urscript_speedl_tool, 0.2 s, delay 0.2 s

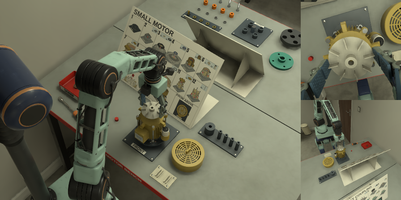R 19 1244 946, 0 100 0, 77 0 -63, 87. Base. Camera 1458, 1 78 62, 100 -1 0

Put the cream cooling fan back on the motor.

speedl(in_tool([0.001, 0.001, 0.003, 0.00, 0.00, 0.00]), a=5)
rq_move(113)
set_base([0.000, 0.000, 0.00])
